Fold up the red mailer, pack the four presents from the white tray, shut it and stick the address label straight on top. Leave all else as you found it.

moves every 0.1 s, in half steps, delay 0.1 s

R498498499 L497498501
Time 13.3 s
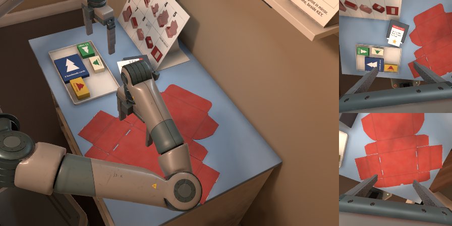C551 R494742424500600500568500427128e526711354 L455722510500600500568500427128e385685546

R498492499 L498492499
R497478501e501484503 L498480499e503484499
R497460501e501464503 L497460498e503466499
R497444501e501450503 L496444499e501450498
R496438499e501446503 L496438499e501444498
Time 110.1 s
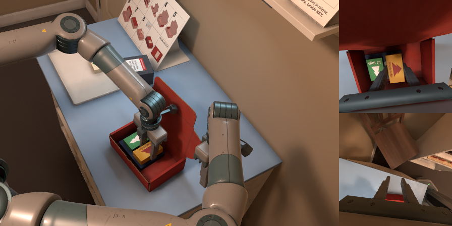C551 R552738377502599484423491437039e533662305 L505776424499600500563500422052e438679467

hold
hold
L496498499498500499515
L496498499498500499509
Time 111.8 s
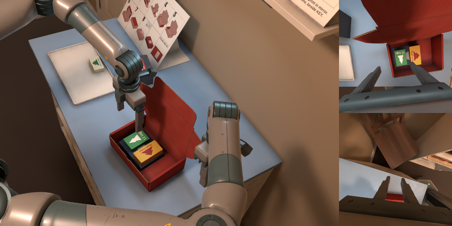C551 R552738378502599484423491437039e533662305 L485752446501600500560499420106e416659491

L402506644499510502500
L419510655499510502500e387512562
L435514661502510501500
L447514664502508501500
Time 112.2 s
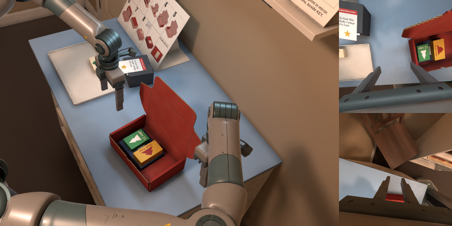C551 R552738377502599484423492437039e533662305 L467753470501600499556499417106e393660506

L451514664502508501500
L453514665502508501500
L452514667502510501500e442522519
L452516667502510501500e452522514
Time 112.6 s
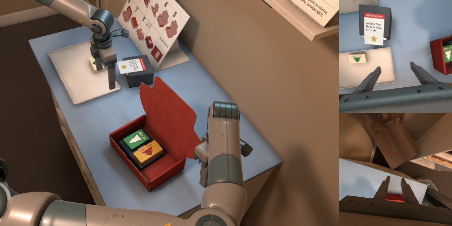C551 R552738377502599484423492437039e533662305 L460755495500600499552499414106e378663512

L450524663503510499500e463530512
L447538652503508499500e470540509
L445556627503508499500e477542506
L448564597503506499500
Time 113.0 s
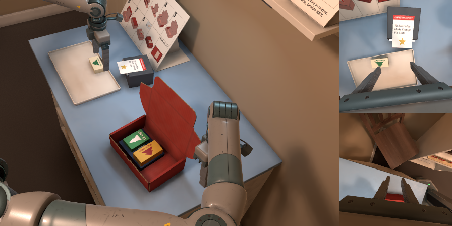C551 R552738377502599484423492437039e533662305 L450760527500600499546499411106e370668515

L458556563503504499500
L470540538503504499500
L485522516
hold
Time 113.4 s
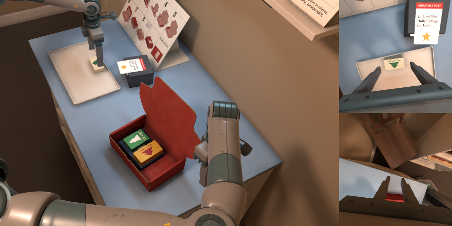C551 R552738378502599484423492437039e533662305 L443770541500600499543499410106e366674515

hold
hold
L498498499
hold
hold
L499498497
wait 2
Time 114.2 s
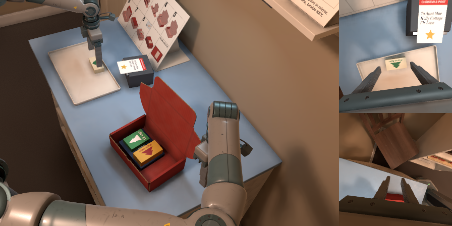C551 R552738377502599484423491437039e533662305 L442771542500600500543500409106e366675515

L499528497
L498556496500498500500
L498570496
L498558499
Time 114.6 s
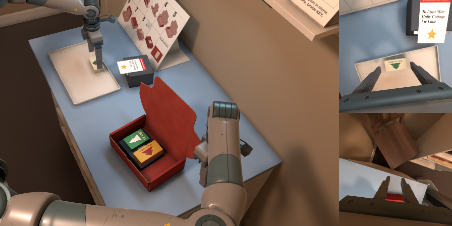C551 R552738377502599484423492437039e533662305 L442775542500600500543500410106e367677515

L498536499
L497516498500500500472
L498502499
hold
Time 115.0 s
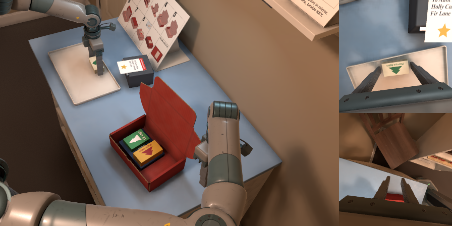C551 R552738378502599484423491437039e533662305 L442784542500600500543500410099e369682515

hold
L498496499
L498480499501500498493
L499458497501500498504
L504424491
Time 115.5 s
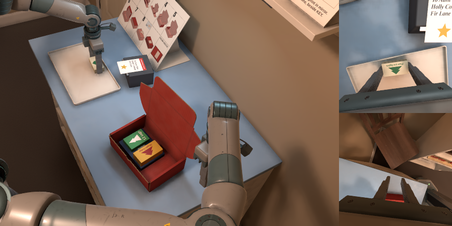C551 R552738377502599484423491437039e533662305 L442783542500600500543500410084e368682515

L512396479
L522382452e503432499
L532386423499494502500
L538414388499472502500
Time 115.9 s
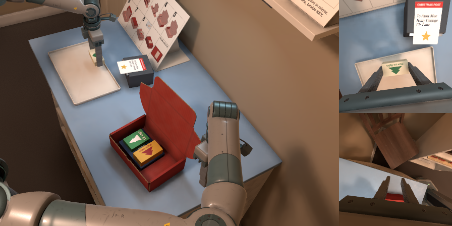C551 R552738377502599484423491437039e533662305 L444768539501600501543500410084e366673515

L543446363497448501500
L544472350497430501500
L546486343497424501500e559476484
L547492342497422501500e571480480
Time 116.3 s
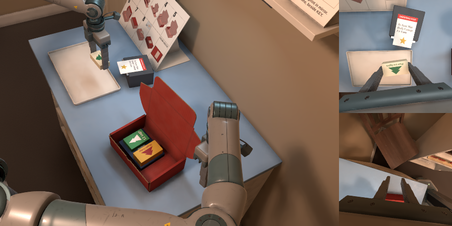C551 R552738377502599484423491437039e533662305 L452756517500600501564500424084e370664514

L545494341498422499500e579482475
L545494341498422499500e585482470
L547494342498422499500
L550494344498422499500
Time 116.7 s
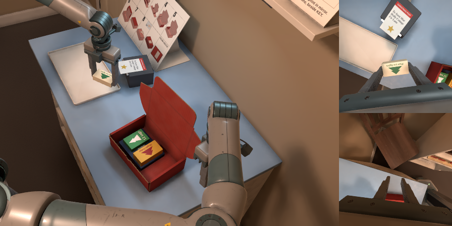C551 R552738377502599484423491437039e533662305 L460755490500600501592500461084e382660510

L558496347498422499500
L570500354498422499500e620498435
L581506359498422499500e625502424
L593510367498422499500e628508412
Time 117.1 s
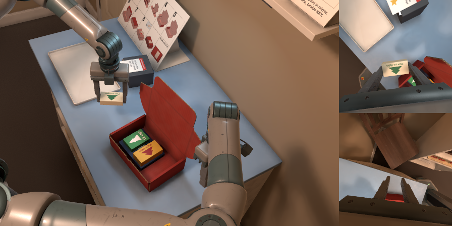C551 R552738377502599484423492437039e533662305 L471755464500600501600500507084e400658502

L601512373498424499500e623516404
L607512379498432499500e615522399
L609512383499446497500
L609512383499466497500
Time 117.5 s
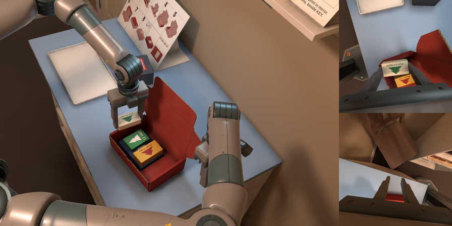C551 R552738377502599484423491437039e533662305 L488757441499600500586501551084e422659485

L608512384
L598512395
L584510409
L560506434
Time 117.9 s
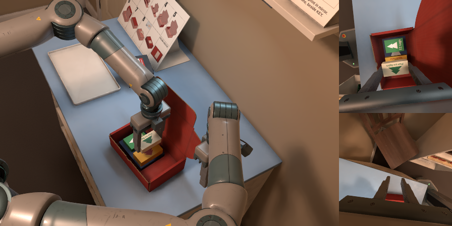C551 R552738377502599484423492437039e533662305 L507760421498600499578502563084e439665465

L538502458
L519500482
L507498493
hold
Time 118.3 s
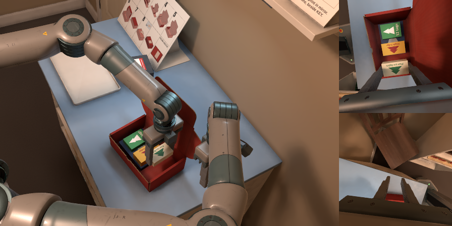C551 R552738377502599484423492437039e533662305 L516761411499600500578501563084e445669454

hold
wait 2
L494498501
hold
hold
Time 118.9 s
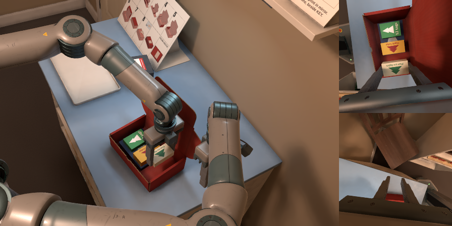C551 R552738377502599484423491437039e533662305 L516761411500600499578500563084e446669453

hold
hold
L498536499
L501576496
L501608496
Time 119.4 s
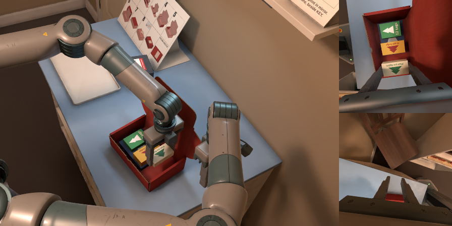C551 R552738377502599484423491437039e533662305 L516761411500600499578500563084e446670453

L499608497501500498500
L498584499
L497554501
L496526499
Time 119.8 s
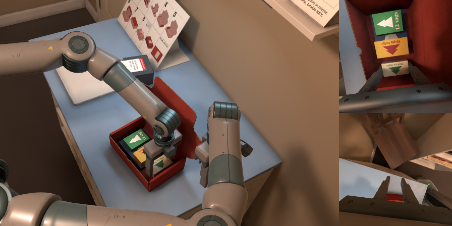C551 R553738377502599484423491437039e533662305 L517780411499600500578501563084e447682450

hold
hold
hold
L497496501500500500514
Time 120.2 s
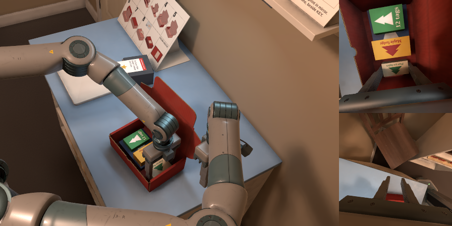C551 R552738377502599484423492437039e533662305 L516784411500600500578500563084e447685449

L497496501500500500510
hold
hold
R494494506 L498490499
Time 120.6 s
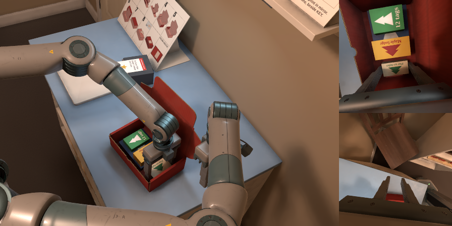C551 R552738377502599484423492437039e533662305 L516784411500600500578500563094e447685449

R477478538 L498456499
R456460577 L497412501e498440511
R440442612 L496374502
R438436629 L493354507500500500460
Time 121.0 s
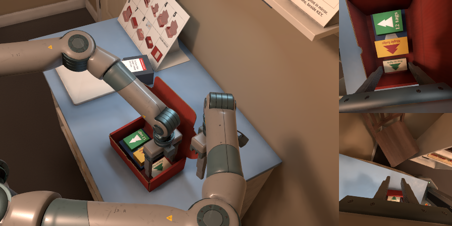C551 R548734385502599484423492437039e534661310 L517775411500600500578500563094e447680451

R469450623 L486352522501500503460
R506472603 L476358544501500506460
R530490570e491496578 L460382574502500508481
R533500541 L447406602503500509500
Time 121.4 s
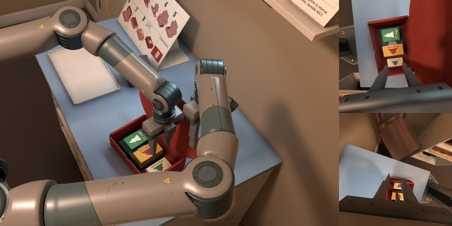C551 R544727404502599483423491437039e533656330 L515753414499600500578500563050e444663456

R522502517 L437428621503500509500
L431436630502500511500
L430440631502500511500
L432440632503500509500e438464569
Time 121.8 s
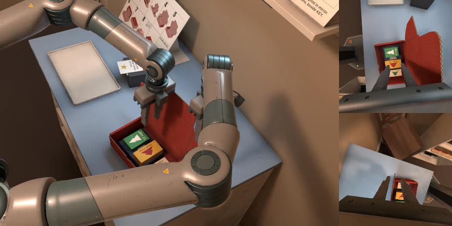C551 R549727409502599484423491437039e532656336 L506738433494600502578503563040e434654469

L435444634503500509500
L442448634503500509500
L470466624503500509500
L501482606503500509500
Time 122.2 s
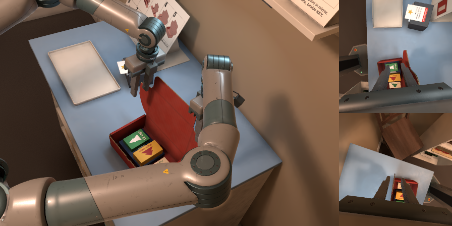C551 R549727409502599484423492437039e532656336 L494728459489599504578506563040e422647482

L519498577
L521504548
L512504522
L503502509502500501500
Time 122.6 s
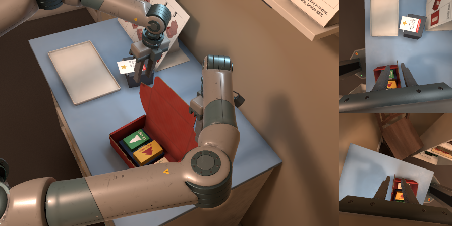C551 R549727409502599484423491437039e532656336 L497727472485599504577509563040e422649483

hold
hold
hold
hold
hold
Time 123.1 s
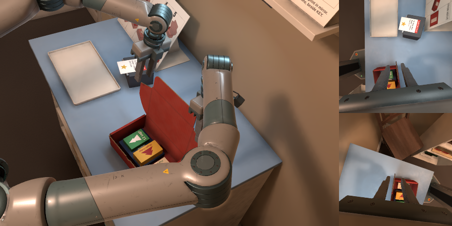C551 R549727409502599484423492437039e532656336 L497728473484599505577509563040e423650482

hold
L498498499
hold
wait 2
R494530498 L494532498
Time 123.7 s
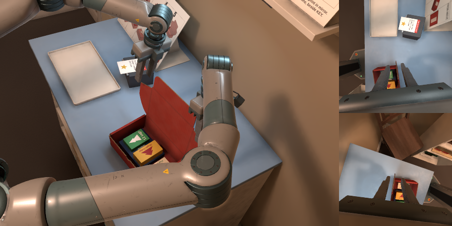C551 R549727409502599484423492437039e532656336 L498728473484599505577509563040e424650481

R492562497 L492562497
R492576494 L491576496
R495562497500500500461 L493562496500500500460
R495536497 L495536497
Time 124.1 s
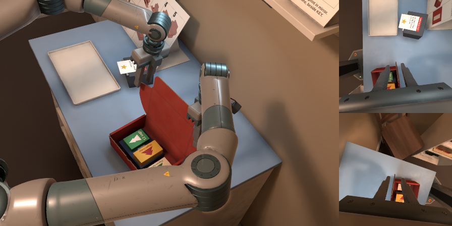C551 R548734409502599484423491437039e533660335 L497734473484599505577509563040e424655482

hold
hold
R494502498500506500500 L494502498500494500500
R483500493497532498500 L486502488502468501500
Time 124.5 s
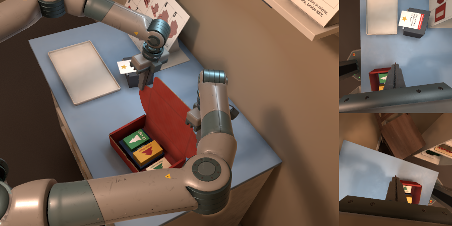C551 R548740408502599484422492437002e533662335 L497740472485599506577509563002e424657483

R471498486495564497500 L477500477503436502500e502492497
R456498483494590494500 L473500465505410503500
R448498485496604492500e499492497 L472500455506396502500
R442500490498608492500 L477500448507390500500
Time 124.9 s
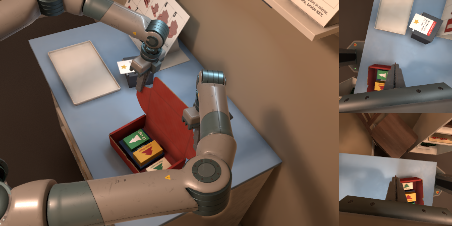C551 R545740406499598482407493464002e533662334 L494740469483598503555507583002e424655483

R438502495501610491500 L481502445509388497500
R437504501505610489500 L486506441510388492500
R432508505512610486500 L490508438510390485500
R433512506517604485500 L490514438512394479500e483456501
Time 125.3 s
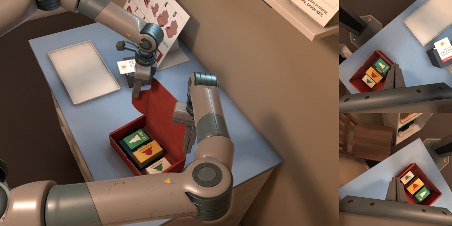C551 R535740405495599485404499528002e534660331 L491740460485599498493501600002e422651484

R435516505524594482500 L489518440512404472500e483446496
R442522497529568478500 L484522448515430467500
R447526486531542475500 L475526457519456464500
R455534477533520469500 L467532464524480461500
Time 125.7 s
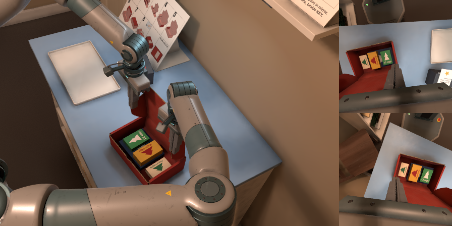C551 R525742405503600501434502575002e534660322 L489743450502600502440499580002e418640483

R460538474533508464500e500524452 L463538469528492461500
R463542476533502462500 L463542473531498461500e523496472
R468542479530500465500 L469540477529498464500e530532487
R479530488523500477500 L481528485519498474500
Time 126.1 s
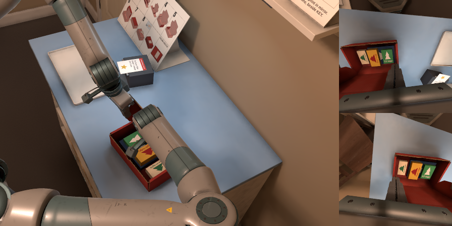C551 R518748401525595520441499580002e534664313 L484749445525595520434502575002e419632477

L491514492509498487515
R494504498 L497502498502500497514
R496500499
L497498501499500502500
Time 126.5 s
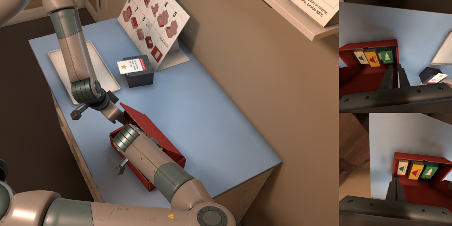C551 R516752400535589529440497580002e534669311 L482753443536589529434503575017e422637477

L495494497496500502500
L480468487488500514500
L465442477478500522500
L461440483477500516500
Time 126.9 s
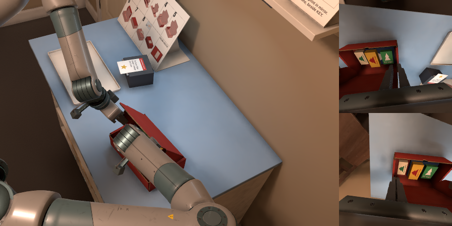C551 R516752400535589529440497580002e534669311 L482752443535590527434503575016e421635477

L462458499479496503524e441470538
L464476515467488485500e413494570
L467482521449480471500e373532613
L470480523433474463500e334572642
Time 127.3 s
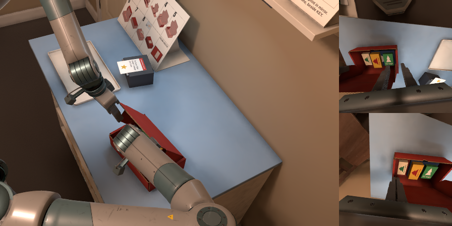C551 R516752400535589529440497580002e534669311 L475744441530594514432511572040e411629484

L475476524424472462500e312600642
L480470523421474464500e313608616
L488470518425478472500e344592579
L495468516429482477500e376568550
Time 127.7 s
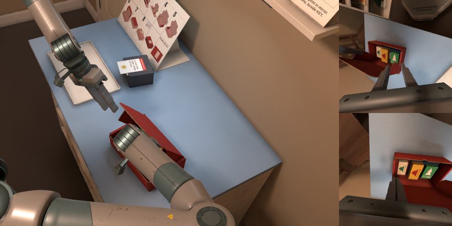C551 R516752400535589529441497580002e534669310 L471740445550585481429552547040e381643507

L498470513436486481500e404560533
L504474512445488485500e426568525
L505478511453492488500e438592521
L506480506459494492500
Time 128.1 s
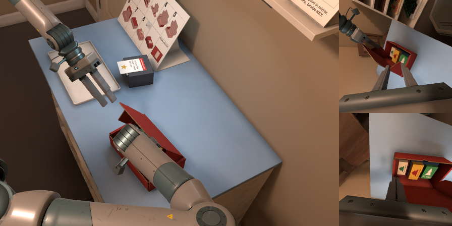C551 R516752400535589529440497580002e534669311 L470735448562566457433573515040e361655514

L502482504461496493500
L501482503461496493500e450618507
L502482501457498493500e457622500
L507478500447500494500e468626493
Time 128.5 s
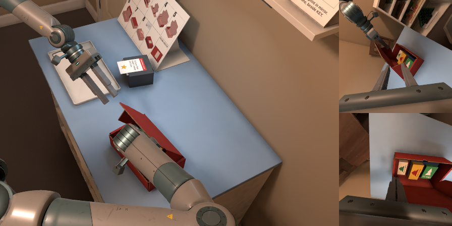C551 R516752400535589529440497580002e534669311 L471732449566551445436577495040e351673517

R498500499500500500500 L511476498437502494500e477632487
L513474494431502495500e491626482
L516478487428506496500
L518486481433508496500
